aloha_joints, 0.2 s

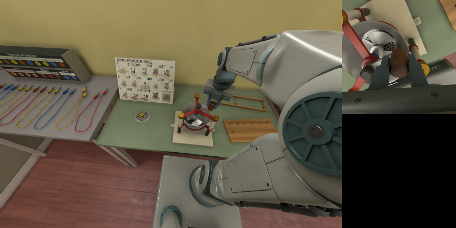R joints 12 -8 12 125 1 63 20, 374 4 232, 1 -1 -100, -35 -94 1, 26. Torso joints 449. Base. Camera -4 159 651, 58 7 -81, 12 -99 0
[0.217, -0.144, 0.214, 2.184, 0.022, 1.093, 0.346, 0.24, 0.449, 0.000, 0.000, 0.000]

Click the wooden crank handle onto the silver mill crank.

[0.217, -0.144, 0.215, 2.184, 0.022, 1.093, 0.347, 0.36, 0.449, 0.000, 0.000, 0.000]
